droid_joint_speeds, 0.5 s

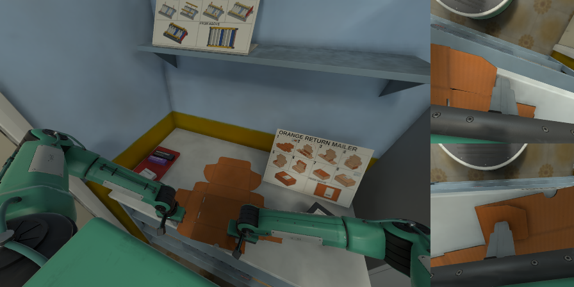R joints 63 13 -109 102 -122 68 -91, 388 47 20, -1 9 -100, -16 98 9, 0. L joints 69 65 -122 121 49 -52 82, 342 325 16, 1 -4 -100, -17 98 -4, 0. Torso joints 748. Base. Camera 131 36 767, 68 30 -66, 41 -91 0

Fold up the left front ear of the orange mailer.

[0.00, 0.00, 0.00, 0.00, 0.00, 0.00, 0.00, 1.00, -0.02, 0.10, 0.03, 0.00, 0.09, 0.28, -0.16, 1.00, 0.000, 0.000, 0.000, 0.000]
